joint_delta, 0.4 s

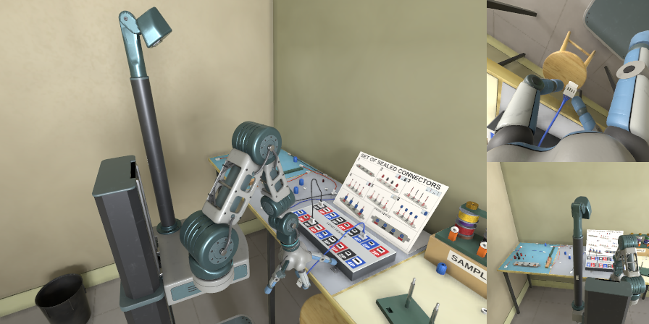R joints 102 -119 30 139 8 -2 -65, 333 -117 -17, 25 -7 -97, 15 99 -3, 28, tips 0 -24 157, 124 0 138, 0 24 157, -124 0 138. Torso joints 592. Base. Camera -63 -686 731, 31 86 -40, 93 -36 -5

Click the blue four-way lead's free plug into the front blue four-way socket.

R498501504499501499502494t500505500i500500500m500496500r500500501 B500500500
